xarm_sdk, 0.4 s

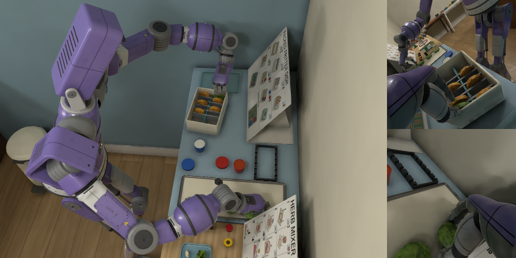R 588 -150 20, 0 0 -100, 95 30 0, 62, tips 15 8 125, 24 85 125, 6 86 126, -10 40 66. L 462 376 89, -1 -2 -100, 25 97 -2, 4, tips 15 -33 124, 16 -61 125, 7 -44 70, -10 -41 62. Base. Camera 512 -770 1395, -9 58 -81, 100 5 -8
right.set_servo_cartesian([588.3, -150.1, 19.7, 179.9, 0.1, 107.5])
right.set_gripper_position(551)
right.move_thumb(14.8, 8.2, 124.5)
right.move_index(23.7, 85.2, 125.2)
right.move_middle(5.9, 85.7, 125.6)
right.move_ring(-9.9, 40.0, 65.7)
left.set_servo_cartesian([462.5, 375.6, 89.2, -179.0, -0.3, 165.3])
left.set_gripper_position(36)
left.move_thumb(15.3, -33.1, 124.3)
left.move_index(15.9, -61.0, 125.3)
left.move_middle(6.7, -43.6, 69.6)
left.move_ring(-9.8, -41.0, 61.5)
base.move(0.0, 0.0, 0.0)

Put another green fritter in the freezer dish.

right.set_servo_cartesian([588.2, -150.3, 19.7, 179.9, 0.1, 107.4])
right.set_gripper_position(466)
right.move_thumb(14.8, 12.2, 124.5)
right.move_index(23.7, 80.2, 125.2)
right.move_middle(5.9, 80.7, 125.6)
right.move_ring(-9.7, 40.9, 65.3)
left.set_servo_cartesian([462.5, 375.6, 89.3, -178.9, -0.3, 165.3])
left.set_gripper_position(58)
left.move_thumb(15.3, -31.7, 124.3)
left.move_index(15.8, -62.2, 125.5)
left.move_middle(6.6, -43.6, 71.6)
left.move_ring(-9.8, -40.0, 64.5)
base.move(0.0, -0.1, 0.0)
